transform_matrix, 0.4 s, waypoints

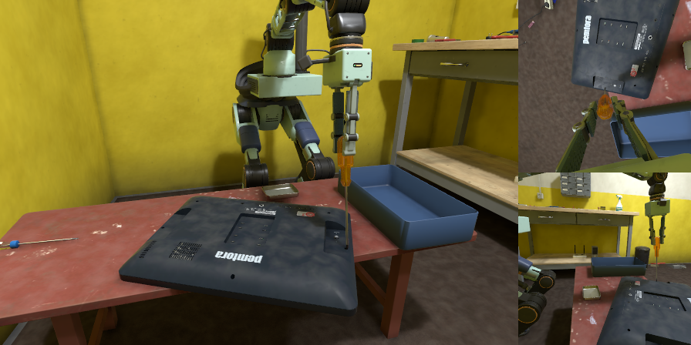R 764 -89 261, 16 -2 -99, -99 3 -16, 32. Camera 1342 -416 443, -91 22 -36, 24 97 -1
matrix: -0.029 -0.987 0.158 0.764 -0.999 0.026 -0.022 -0.089 0.017 -0.159 -0.987 0.261; gripper: 0.032

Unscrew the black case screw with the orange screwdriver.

matrix: 0.746 -0.649 0.152 0.769 -0.654 -0.756 -0.018 -0.087 0.126 -0.086 -0.988 0.259; gripper: 0.000
